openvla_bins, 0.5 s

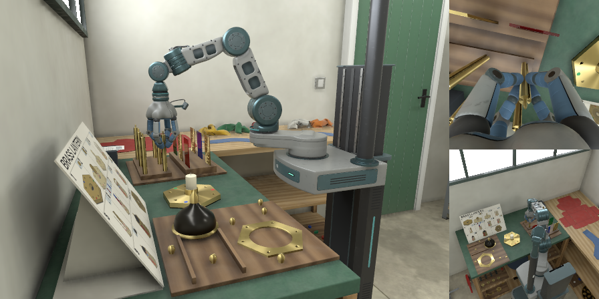R -229 -23 1192, 1 97 24, -22 24 -95, 12, tips 0 -15 157, 16 0 157, 0 17 157, -15 0 157. Base. Camera 394, -1 -97 -24

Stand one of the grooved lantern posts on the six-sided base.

143 112 107 128 126 128 0 128 131 125 122 128 124 127 121 123 134 128 123 128 128 128
